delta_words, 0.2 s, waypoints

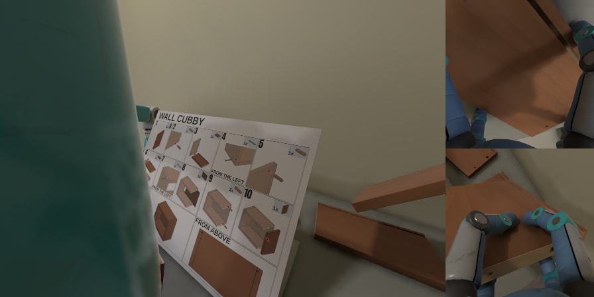R 368 74 187, -14 70 70, 91 36 -18, 19, tips 0 -13 122, 13 0 123, 0 20 122, -20 0 122. L -296 303 657, 0 100 0, -36 0 -93, 124, tips 0 69 123, 95 0 109, 0 -68 123, -94 0 111. Base. Head 60 20. Camera 317, 0 34 94, 100 0 0

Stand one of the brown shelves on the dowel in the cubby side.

R right 1 up 2 near 16 tipnear 1 tipright 1 close 15t501522484i469504477m504463469r534504474 L right 3 up 16 near 1 tipaway 0 close 15t500464503i495500504m500554497r505500504 B500500500
